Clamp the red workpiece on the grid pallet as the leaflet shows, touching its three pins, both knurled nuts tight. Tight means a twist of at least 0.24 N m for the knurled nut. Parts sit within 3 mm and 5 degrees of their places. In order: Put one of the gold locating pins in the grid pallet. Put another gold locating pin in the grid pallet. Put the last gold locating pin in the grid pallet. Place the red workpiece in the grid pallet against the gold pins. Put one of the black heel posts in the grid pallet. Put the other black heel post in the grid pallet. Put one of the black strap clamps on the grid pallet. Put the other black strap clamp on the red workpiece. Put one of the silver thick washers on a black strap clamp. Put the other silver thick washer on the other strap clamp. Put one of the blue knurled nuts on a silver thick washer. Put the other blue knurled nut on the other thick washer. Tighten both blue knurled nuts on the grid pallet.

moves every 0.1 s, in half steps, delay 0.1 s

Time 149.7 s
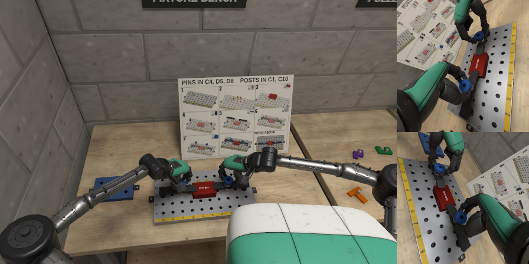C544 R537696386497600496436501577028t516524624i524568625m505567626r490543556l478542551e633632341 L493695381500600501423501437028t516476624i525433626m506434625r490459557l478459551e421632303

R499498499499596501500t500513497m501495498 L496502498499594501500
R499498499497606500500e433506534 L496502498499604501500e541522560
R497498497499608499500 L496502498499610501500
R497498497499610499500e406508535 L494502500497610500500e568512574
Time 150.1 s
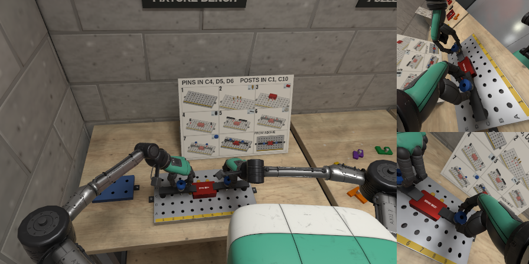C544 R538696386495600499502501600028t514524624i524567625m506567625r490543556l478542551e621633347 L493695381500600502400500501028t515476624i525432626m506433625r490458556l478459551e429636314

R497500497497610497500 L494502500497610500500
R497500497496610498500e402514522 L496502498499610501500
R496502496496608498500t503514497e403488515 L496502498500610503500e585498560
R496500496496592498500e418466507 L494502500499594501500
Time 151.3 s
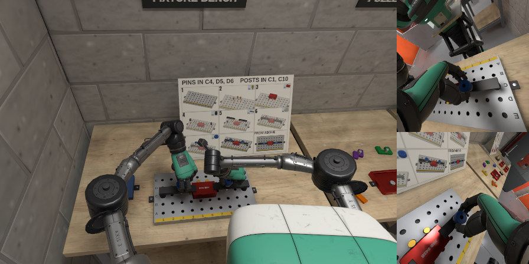C544 R538696386498600504588500547030t515523624i525568626m506568626r490543556l478542551e596628351 L493695381501600501453500588030t513476624i525432626m505432626r490457556l478459551e448637330

R496498501502406496500t499498500i500501500m500502500e558464491 L497502500500406500500t501502500i500498500m500499500
R497498500502396496500t499497500i500502500m500502500 L499500501499394499500t501503500i500498500m500499500e421498440
R500498500502394496500i500503500m500503500e585486482 L499498501500392497500t501503500i499495500m500496499r500501502l500501501
R501496501503394497500m500502499 L499498501500392497500r500501504l500501503
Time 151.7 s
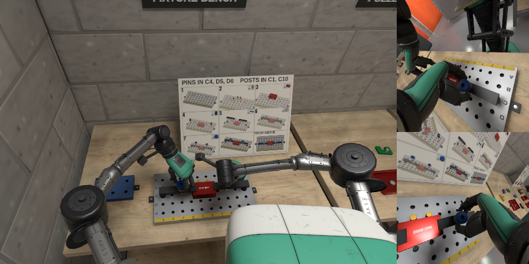C544 R537696386499600503541498591035t514521624i525571626m506572626r490543556l478542551e610622349 L492696381500600501409499542035t514479624i525429626m505428626r490458556l478459551e433637319

R503498500503394497500m500502499r500500501 L499498499500392497500m501497499l501502507
R503496500503398497500t501500500i499501500r500499502l500499501e580494471 L500496497500394497500m501500500r500501506e446478430
R503498500503402497500r500498506l501498505 L501496499500398497500i500501500l500500503
R501496501501410499500r500499504l500498504 L501496499500408497500r500500504l500500502
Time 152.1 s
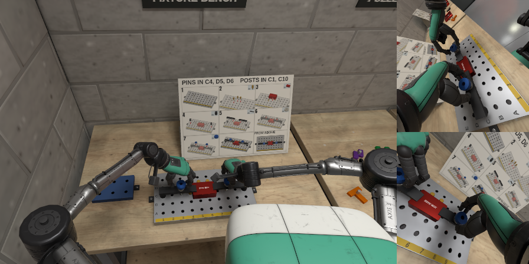C544 R537696386500600503467497594038t514520624i524573626m506574625r490542557l478541552e627622343 L492696381499600500406499467040t515481624i524425626m506425625r490460562l479461557e422633305

R503500503499418499500r500497505l501498504 L501498499500418497500r500500502l500500502
R503498506499424499500r500498504l501498503 L501500499501424499500r500500502
R501498504500430500500l501499503e507498496 L503500500500428500500
R500498506500434500500 L501498499500430500500
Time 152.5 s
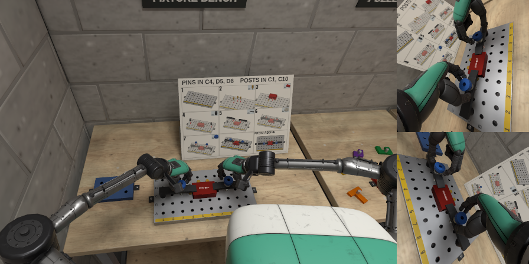C544 R537696385501600502419499559039t515520624i524573626m506574625r490539563l479538557e631621340 L492696381500600500440500420040t515481624i524426626m506426625r490460565l478461559e420629301

R501498504500432500500r500501501e503546506 L501498499500428500500
R501500501500424497500r500501501l500501501e497578511 L501500501500422500500
R501502501500420497500r500501501e484586515 L503500503500418500500
R503502503499410499500r500501501l500501501 L501500501500410500500
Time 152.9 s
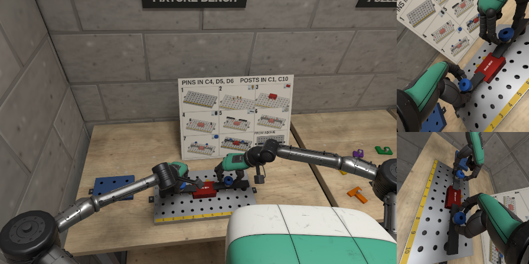C544 R537695385501600502401501510039t515520624i524573626m506574625r490540565l479539559e630634342 L492695381501600500490500401039t515481624i524426626m506426625r490460566l478461559e423629306

R501502501497400497500r500500501 L500500500499400501500e549498566
R499500499500394497500 L500498500499394501500
R497500497500394497500 L500498500499392501500e575504575
R497502497499394496500 L500500500499392501500
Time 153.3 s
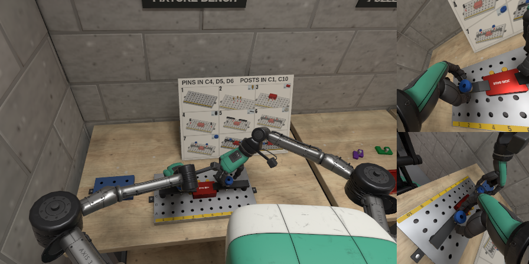C544 R537696386501600502418502442039t515520624i524573626m506574625r490540566l479539559e614641349 L492695381501600501558500419039t515481624i524426626m506426625r490460566l478461559e435630320

R497500497499396496500e382488521 L501500499497396500500e575506561
R497502497499428496500 L502502496496428501500
R500498500502468496500 L500498497497468503500
hold
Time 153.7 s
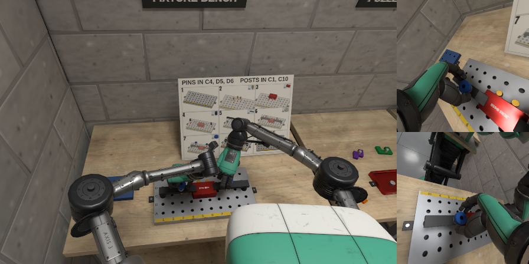C544 R537696386501600500466501406039t515520624i524573626m506574625r490540566l479539559e598640351 L492695381501600501594499466040t515481624i524426626m506426625r490460566l478461559e445631328

hold
L501500499
R499500501500500500500
hold
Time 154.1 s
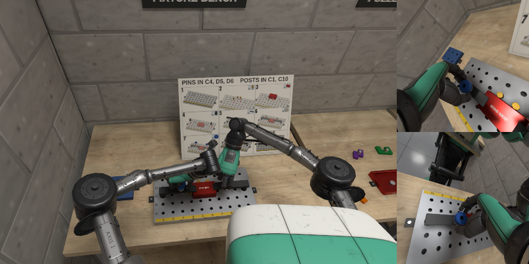C544 R537696386502600501467502406039t515520624i524573626m506574625r490540566l479539559e598639351 L493695381500600500594500467040t515481624i524426626m506426625r490460566l478461559e445631328

L500502500
hold
hold
hold
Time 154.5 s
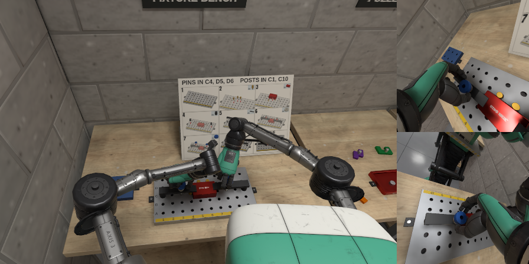C544 R537696386502600501467502406039t515520624i524573626m506574625r490540566l479539559e598639351 L492696381500600500594500467040t515481624i524426626m506426625r490460566l478461559e445631328

Rt500504500i500494499m500496500 Lt500495500i500506500m500505500
Ri500493499
Rt500504500m500496500 Lt500495500i500506500m500505500
Rt500499500i499500500m500496500 Lt500501500i500506500m500505500
Ri500501500m500496500 Li500502500m500505500
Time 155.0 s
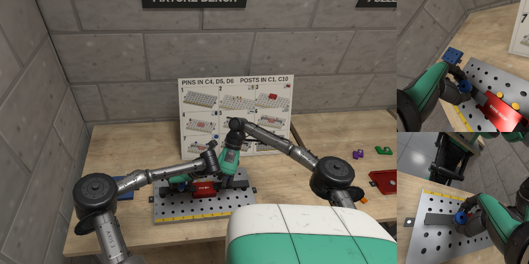C544 R537696386502600501467502406032t515522624i524569625m506570625r490540566l479539559e598639351 L493696381500600500594500467032t515478625i524432626m506431625r490460566l478461559e445631328

Rm500496500 Lt500499500i499503500m500501500
Rt500502500i500499500m500499500 Lt501491499i499504499m500501499
Rt501508499i499497499m500498499r500500499l500500499 Lt501486497i499506498m500503498r500500497l501500497
Rr500500497l501500497 Lt501485497i499507498m500505498
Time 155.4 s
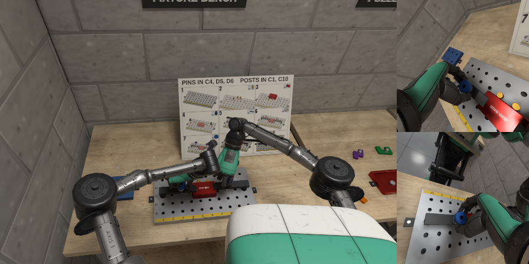C544 R537696386502600501467502406031t515522624i524569625m506568625r490540566l479539559e598639351 L492696381500600500594500467030t515478625i524433626m507433625r490460565l479461559e445631328

Ri500497500 Lt501485497i499508498m499506498r500500497
R500498500500516500500t500507499i500496500m500496499r500500497 L500498500500516500500t501489498i499507498m499505499r500500497l501500498e492490494
R501498501500556500500t500509498i500495499r500500497l500500498e558496494 L500498500501556499500l501499498
R503498503501592501500l500500498 L500498500501592499500m500504499r500500497l500500498
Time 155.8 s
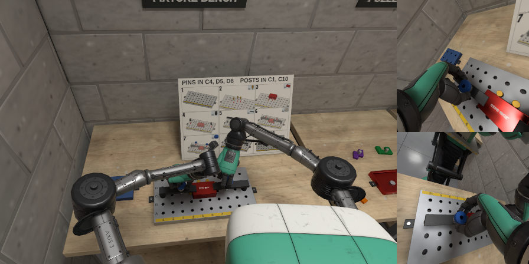C544 R537696386502600501451502413029t514524624i524569625m506568625r490540562l479539556e602639351 L492696381501600500587500451029t515478624i524433626m506434625r490460561l479461555e442630326

R504498502501608501500t501510498i499494498m500495498r500500497l500500498 L501498499500606500500t501487497r500500497l500500498
R503496503501610501500t502510498m500494498r500500497l501501498e608486468 L501498499500608500500t501486497i499508498m500505498l500500498e429490432
R503496503503610503500t503512497i498493498m500493497l501501498 L501498499500610500500t500485497i499509498m500506498r500499498l500499498
R503496503501606504500r500501497l500501498 L500498497503606500500t500484497i499510498r500499498l500499498
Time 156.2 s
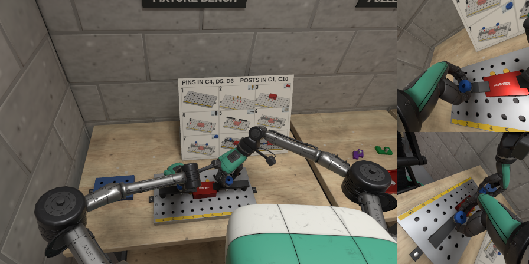C544 R537696386503600501404503472029t515525624i524569625m506568625r490540559l479540553e624637345 L493696381500600499528499404029t516477624i524433626m506433625r490460558l479460553e428628313

R501494501501594504500l500501498e557452470 L500498497503594500500e453502437
R501494501501584504500 L500498497501586499500t499485496r500499499l500499499
R501494501503578503500e516438485 L500498500500580497500i498511497m500507497l500499499e481490468
R500494500501574501500t500511497r500501499l500501499 L499500499500574497500
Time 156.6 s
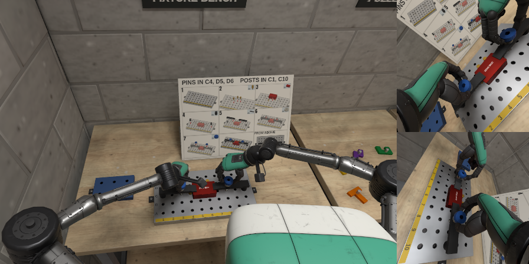C544 R537696386502600501406502535029t516525624i524569625m507567625r490541557l479541552e632627341 L493696381499600500465500406028t515476624i524432626m506432626r490459557l478459551e421628303

R499494499501570501500e489446497 L499498499500570500500t500486497m500508497r499499499e495498491
R499496499500572503500 L500498500500570500500
R499494499500576503500m499495499r499502499 L499498501500574500500
R500494500501578501500 L499498501501576499500r500498499e508536517
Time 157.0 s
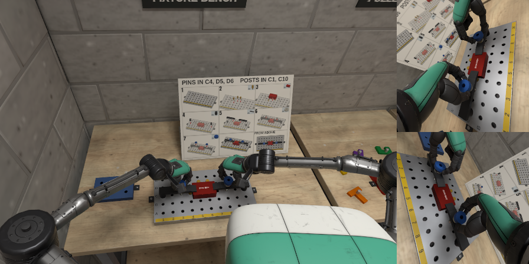C544 R538696386501600500437501577029t515524624i524569625m506567625r490542556l478542551e629620341 L493696381499600500423500436029t515476624i524432626m506433625r490458556l478458551e421629303

R499496499500586500500 L497498500500586500500
R497496500500600500500e434496530 L499500499499598499500
R497498500500608500500 L500500500499606499500
R499498499500610500500 L500500500499610499500
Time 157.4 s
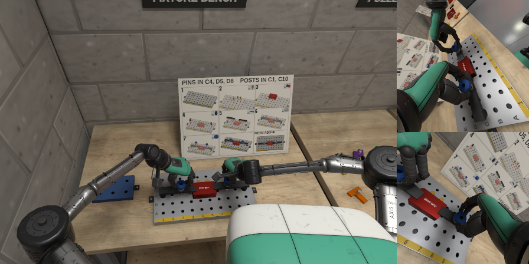C544 R538696386501600501500499600029t514524624i523568625m505567625r490543556l478542551e617620347 L493696381500600501400500499028t515476625i524432626m506433625r490457556l478458551e427636312

R500498500500610500500e405508525 L500498500499610501500
R500500500500610500500 L500498500499610501500e582504574
R500500500500610500500 L501498499499610501500e588492568
R500500500499608501500 L501498499499608501500
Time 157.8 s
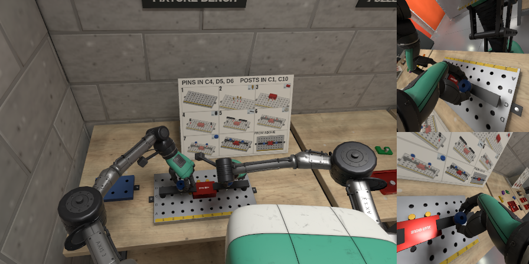C544 R538696386501600502571498570029t513523624i523568625m505567625r490543556l478542551e599623351 L493696381501600502429500571029t515476625i524432626m506433625r490457556l478458551e442637326

R500500497497578500500t504513498i500495499 L503498500499578501500
R500500497497536500500 L503498500499536501500
hold
hold
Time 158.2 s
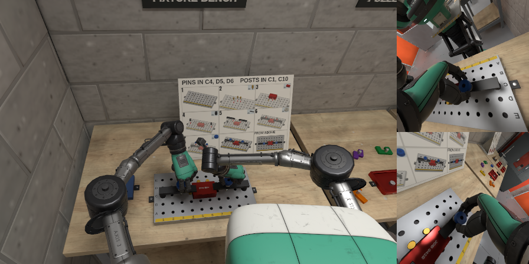C544 R538696386501600502591498541028t514524624i524568625m505567625r490543556l478542551e592627351 L493696381501600501458500591029t515476625i524433626m506433625r490457556l478458551e450637331

R500500500
hold
Le503492503
L503496500
Lt499486496m500506498
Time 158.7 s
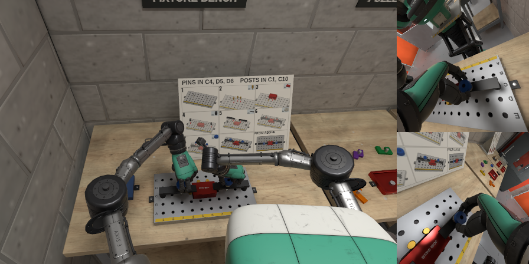C544 R538696386501600501591498542028t514524624i524568625m505567625r490543556l478542551e592627351 L493696381501600501458500591029t515477625i524433626m506433625r490457556l478458551e450636331

L503496500t498487497i499509498
Lt498485496i499510497
hold
R500500500500498500500t502508498i499496499m500496498 L503496500500498500500t499490498i499506499m500504499
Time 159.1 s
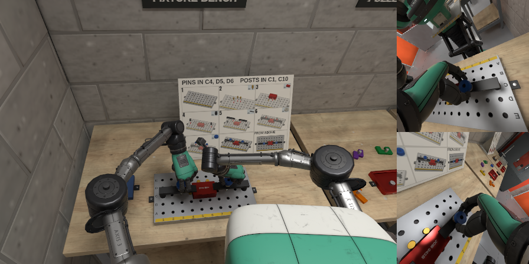C544 R538696386501600501591498542028t514524624i524568625m505567625r490543556l478542551e592627351 L493696380501600501458500591029t514477625i524433626m506433625r490457556l478458551e450636331

R500500500500490500500t500502500i500499500m500499500 L503496500500492500500t500498500i500501500m500501500
R500498500500474500500t500499500i500501500m500501500 L503496500500474500500t500501500i500499500m500499500
R500498500500440500500t500499500i500501500m500502500e538476497 L503496500500438500500t500501500i500498500m500499500
R499498501501410499500t500498500i500502500m500502500 L500498500501408499500t500501500i499498500m500498500
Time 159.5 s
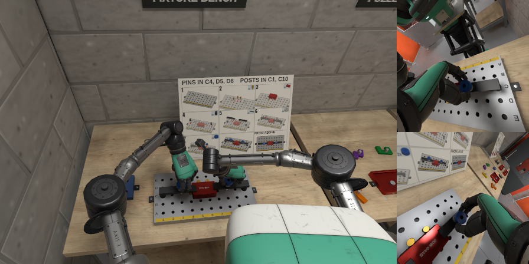C544 R538696386501600501584498554031t514523624i524569625m505568625r490543556l478542551e596625351 L494695381500600501446500584032t514479625i524432626m506433625r490457556l478458551e446637329

R500498500501396499500t500498500i500503500m500502500 L496498498501396499500t501502500i499497500m500497500e418496440
R501498499501392499500t499498500m500503500 L496498498500392497500t501504500i500494500m500494500r500501502l500501501
R501496499500392500500e592480478 L499498499500392497500t501502500i500495500r500504503l501503503
R501498499499394499500t500499500m500503500r500499501l500500501 L499500499500394497500t500500499r500501505l501502505e436484431
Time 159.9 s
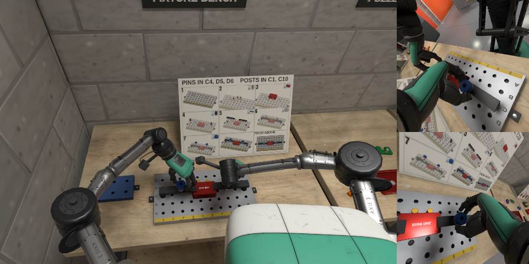C544 R537696386502600501525498597037t514520624i524572625m505571625r490543556l478542551e613620348 L493695381500600501403500525039t515482625i524427626m506428625r490457556l478459551e430636316

R501498499500396500500i500501500r500498504l500498504 L499500499501396499500i500500499r500501504
R503498500500400500500m501502500r500499504l500499503e573500469 L499498499501398499500t500499500r500500507l500500503e473486463
R503498500500410500500r500499507l501498505 L500498500500408497500r500501505l500499503e474474458
R501498501500418500500r500499505l500500503e533486480 L500498500502418496500r500501504l500500503
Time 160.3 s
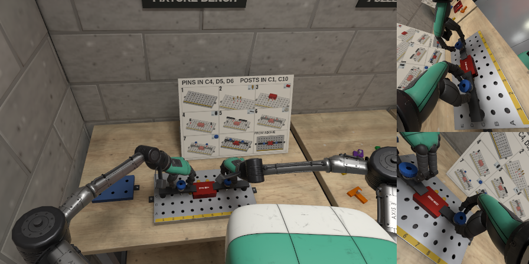C544 R538696386503600501454500589039t514520624i524573625m506574625r490541559l478541554e627619342 L493695381499600500412499453040t515481624i524426625m506426625r490460563l479461556e422631304

R500498503499424501500i500501500r500499505l500500503 L500496497501426499500r500500502
R500500503499428501500r500500502l500500502 L500502494500428500500
R501500504500432503500r500500502 L500500500500430500500l501500501
R501500504501432501500e517566503 L501500501500428500500
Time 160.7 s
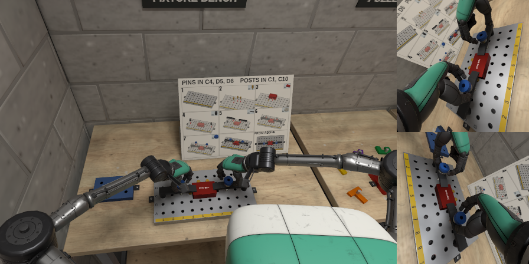C544 R537696386503600501414502551039t514520624i524574625m506574625r490540565l478540558e630620341 L493695380500600500449500414040t515481625i524426625m506426625r490460566l478461559e421627302

R501502501499426499500t501500500l501500501e508598509 L501500501500424500500
R503502500499418499500e488598514 L500500500500418500500
R501500501497408500500 L500498503500408500500
R499504499499400499500l500499501 L500502500499398501500
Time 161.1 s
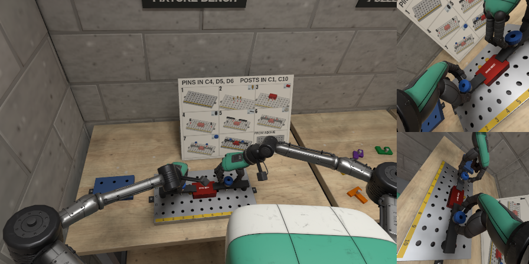C544 R538696386502600502400502497040t515520624i524574625m506574625r490540566l479540559e628637344 L493695381501600500503500400040t515481625i524426625m506426625r490460566l479461559e425627309

R497502497499394499500 L499502501499394501500
R497502497499394499500e402510533 L500500500499394501500
R497502497499392499500 L499500499497392500500
R497500497500394497500e386488523 L500500497497392500500e575514558
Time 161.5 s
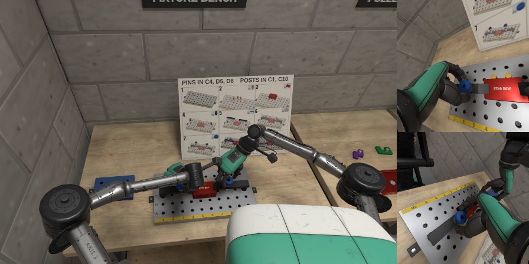C544 R537696386501600501429502429040t515520624i524574625m506574625r490540566l478539559e609641350 L493695381501600501571500430040t515481625i524426625m506426625r490460566l479461559e438629323

R497500497500424497500 L502502496496424501500
R499498501500466497500 L500500497497466503500
L500500497
hold
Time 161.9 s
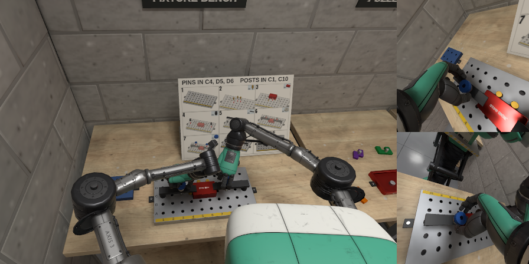C544 R537696386501600500466501406040t515520624i524574625m506574625r490540566l478539559e598640351 L493695381501600501594500467040t515481625i524426625m506426625r490460566l479461559e445631328

R501498499501500499500
hold
hold
L497500500
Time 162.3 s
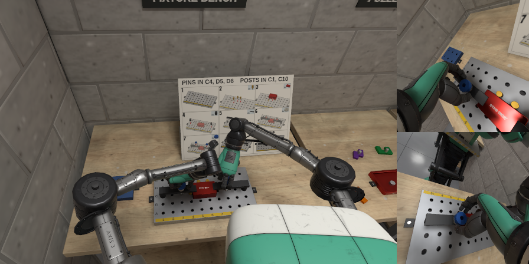C544 R537696386501600501466501406040t515520624i524574625m506574625r490540566l478539559e598640351 L493695381500600500594500467040t515481625i524426625m506426625r490460566l479461559e445631328

hold
L499500499
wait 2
Rt500504500i500497500m500496500 Lt500495500i500503501m500504500
Rt500505500i500496500m500495500 Lt500494500i500504501m500505500
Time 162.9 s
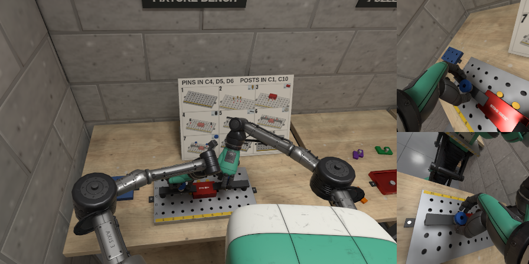C544 R537696386501600501466501406040t515520624i524574625m506574625r490540566l478539559e598640351 L493696381500600500594500467039t515481625i524426625m506426625r490460566l479461559e445631328

Ri500496500 Li500505500m500505500
Rt500499500i500496500m500495500 Lt500500499i500507500m500505500
Rt500499500i500496500m500495500 Li500507500m500506500
Ri500496500m500500499 Lt500497499i500501499m500501499
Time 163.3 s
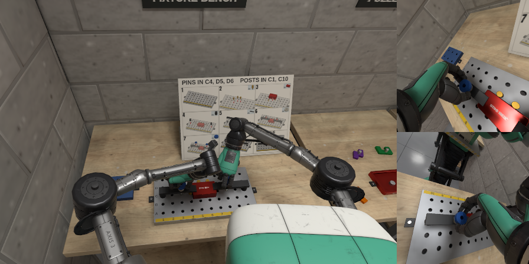C544 R537696386501600501466501406032t515522625i524569625m506569625r490540566l478539559e598640351 L493696381500600500594500467031t515478624i524431626m506431626r490460566l479461559e445631328

Ri499495500m500501500 Lt501489499i499502499m500502499r500500498l500500499
Rt500503500i499500500m500498500 Lt501483497i499504498m500504498r500500497l500500497
Rt500509498i499498499m500495499r500500499l501500499 Lt501483497i499507499m500506498
Rt500511498i499497499m500494499r500500497l501500497 Li499508498m500507497r500500497
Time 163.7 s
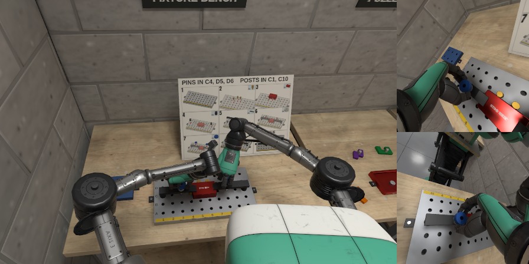C544 R537696385501600501466501406032t515521625i524567626m506568626r490540566l478539559e598640351 L493696381500600500594500467029t515476624i524431626m506432625r490460564l479461557e445631328

R499500501501512499500i500496499m500495498 L499500501500512500500r500500497l501499498
R500500503501552499500i500495499m500494498r500500497 L499500501500552500500l501499498
R501500501501590501500r500500497l501501498e595498487 L500500500500588500500r500500497l501499498e442482456
R503498503503606503500t501510498i499494499m499493498l501501498 L500500500500606500500r500500497l500500498
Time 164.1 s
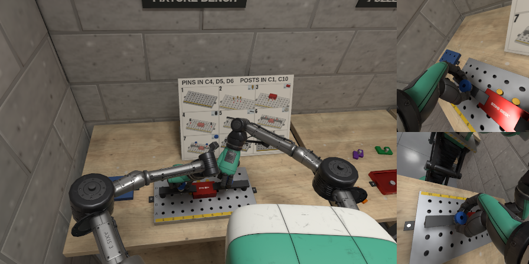C544 R537696386503600501445503417029t515523624i524567625m507568625r490540563l479539557e608640350 L493696381501600500584499445029t515476625i524432625m506433625r490460561l479460555e439629324

R503498506503610503500t501512497m499492497r500500497l500500498e607486470 L501500499500610500500
R503498506500610503500t502513497i499493498m499491497r500500497l500500498 L501500499501610499500t501484496r500499497l500500498
R504496504501606504500t501512497l500500498 L501500499503606500500e438498426
R503496503501596504500r500501497l500501498e556452472 L501500499503596500500
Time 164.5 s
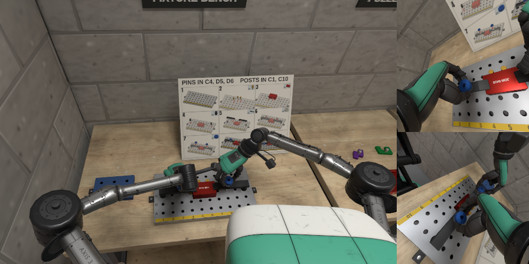C544 R537696385503600501402503480029t516524624i524568625m506568625r490540559l479540554e627636344 L493696381500600499521499402028t515475624i524432625m506432625r490459558l479460553e425628310

R503496503501586504500t500512497i498492498l500501498 L501498499501586499500t501485496r499499499l500499499
R503494503503580503500 L501500499500580500500
R501496501501576501500 L501500499501576499500
R501496501501572501500t499512497r500501499l500501499e499482499 L500500500501574499500t501486497i499509498r500499499l500499499
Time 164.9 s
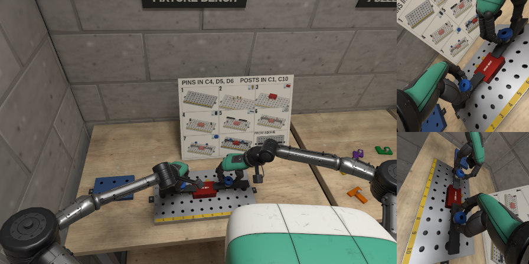C544 R537696386502600501409501541029t516524624i524568625m506568625r490541557l478541552e632626341 L493696381499600500460500408028t515475624i524431626m506431625r490458557l478459551e421628302

R501496501500572500500 L500500500500574500500
R503496500501576501500 L500500500500574500500
R501496501501578501500r499502499 L501500499500576500500e508534517
R501498501501588501500 L501500499500586500500
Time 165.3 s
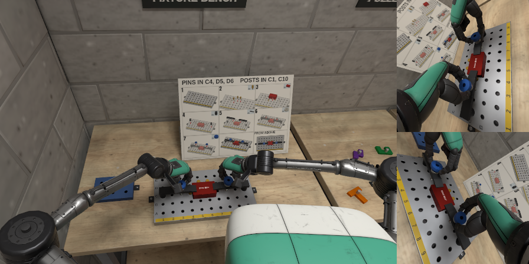C544 R537696386501600501442500581029t516524624i524567625m506567625r490542556l478542551e629626342 L493696381500600500419500441028t515475624i524431626m507432625r490458556l478458551e421631304

R501498501500600500500 L501502499500600500500
R500498500500606500500e421504534 L501502499500608500500
R500500500500608500500 L501502499500610500500
R501500499500610500500e409510526 L501502499500610500500
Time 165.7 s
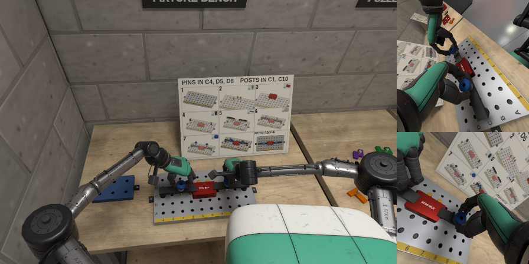C544 R537696386501600501510499600029t514523624i524566625m506567625r490543556l478542551e614628348 L493696381500600501400500509028t515475624i524432626m506431625r490458556l478458551e430637316

R501500499500610500500 L501502499500610500500
R500502497500610500500e408508514 L503500497500608503500e585492566
R500502497499608501500t503515497i499495499m500494498e412496507 L503500497500608503500
R500500497499578499500 L501500499500578503500
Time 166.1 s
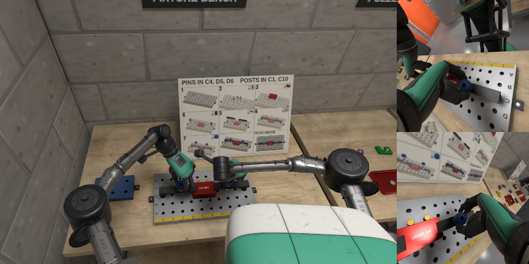C544 R538696387501600502578498563029t513523624i524566625m506567625r490543556l478542551e596629351 L493696381502600501436500577028t515476625i524432625m506432625r490458556l478458551e447637329

R500500497499534499500 L501500499500536503500
hold
R500502497499500501500t503510499i499496499m500494498
Rt503508499i499497499m500495498 Lt501486497i499506499m500505499r500499500
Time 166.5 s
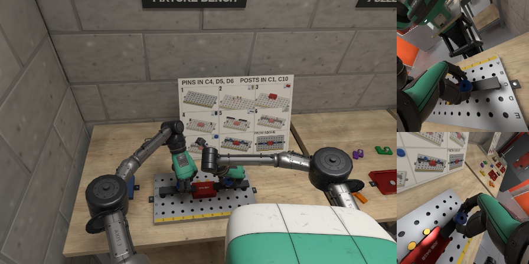C544 R538696386502600502591498542029t514523624i524566625m506567625r490543556l478542551e593630351 L493696381502600500458500591028t515476625i524433625m506433625r490458556l478458551e450637331

R499500499500496500500t501504499i500498499m500498499 L499500499501494501500t500493499i499503500m500502500
R499500499500486500500t499500500i500499500m500501500 L499500499501486501500t500501500i500499500m500499500r500501500
R500500500500456500500t499499500i500501500e527482499 L499502499501456501500r500501500e469496485
R500500500500422500500t499498500i500501500m500501500 L499502499500420500500t501502500i500498500m500498500
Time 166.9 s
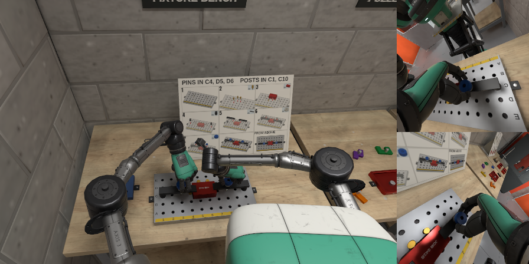C544 R538696386501600502587498549031t514522624i524568625m506568625r490543556l478542551e595628351 L493696381501600501451500587031t515478625i524432626m507432625r490458556l478458551e447637330

R500498500499400499500t499498500i500502500m500502500e574466490 L497500500500398500500t501502500i500498500m500497500
R499496499499394499500t500497500i500503500m500504500 L497498500500392500500t501503500i500496500m500496500
R500496497501392499500i500503500 L497498500501392499500i500496500m500496500r500500503l500502504e424488432
R501498499500392500500t500499500i500504500m500503500r500499502l500499501 L497498500501392499500t500501500r500501503l500501503
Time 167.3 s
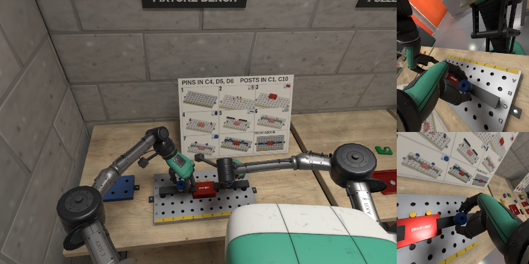C544 R537696386502600501535499594037t513519624i524570625m506571625r490543556l478542551e611623349 L493696381500600500406499534037t515480625i524428626m507428625r490458556l478458551e432636318

R503498500500394500500t501501500r500498504l500498504e587488469 L500498500501394499500r500501507l501502506
R501498501500398500500r501497505l501497504 L500498500503396497500l500501503
R501496501501406501500m501501500r500499506l501499505 L500496500503402497500l500500503
R501500499499414501500e546496478 L500498500503414497500r500500502l500500502e477470461
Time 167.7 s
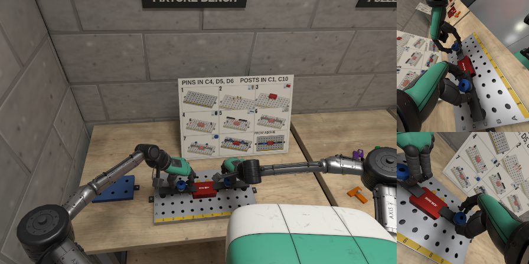C544 R537696386503600501461500592039t514519624i524573625m506573625r490540560l478539554e627622343 L493696381499600500408499461039t515481625i524427626m507426625r490459563l478460556e422632305

R501498501499422501500r500500502l500500502e526484484 L503498500501422499500r500500502e491478481
R501498504500426500500r500500502l500500502 L501498499501426499500r500500502
R500498503501428501500r500500502 L501500499501428499500l500500501
R500498503500430503500r500500502l501500502 L500498500500428500500
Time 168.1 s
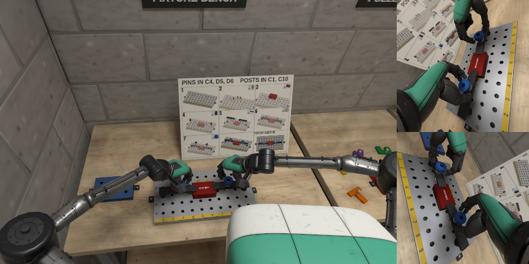C544 R538696386503600501417502556039t514520624i524573625m507574625r490541564l478539558e630621341 L493696380500600500444500417039t515481625i524427626m507426625r490459565l478460558e420629302

R500498503499428501500r500500502e508576506 L500498500500424500500
R501500504499420499500e493594513 L501498501500418500500e519496534
R504504502499412499500l500500501 L501498501500412500500l501501501
R500502500499404499500 L500498503500404500500
